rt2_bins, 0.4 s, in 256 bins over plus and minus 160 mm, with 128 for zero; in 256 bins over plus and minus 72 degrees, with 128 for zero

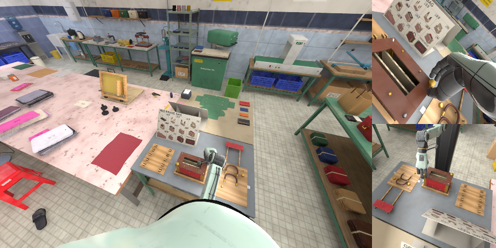R 584 64 157, 0 0 -100, 93 36 0, 30, tips 19 31 149, 31 81 150, 8 81 150, -13 48 79. Base. Head 23 46. Camera 104 31 1011, 64 27 -72, 39 -92 0

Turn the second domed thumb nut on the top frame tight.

0 128 128 128 128 128 178 188 128 128 128 128 128 128 128 128 128 128 128 128 128 128 128 128 128
